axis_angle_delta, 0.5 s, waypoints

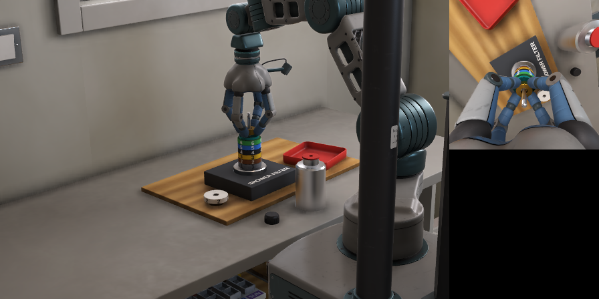R 595 -152 157, -1 0 -100, -38 93 0, 25, tips 0 -22 157, 22 0 157, 0 22 157, -22 0 157. Base. Camera -704 939 702, 74 -58 -33, -62 -78 -3

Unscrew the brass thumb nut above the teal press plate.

position: 0.0 -0.1 0.1; rotation: -0.01 -0.02 -1.00 21.7; gripper: 4.3; thumb: 0.0 -1.0 0.0; index: 1.0 0.0 0.0; middle: 0.0 1.0 0.0; ring: -1.0 0.0 0.0
base: 0.0 0.0 0.0
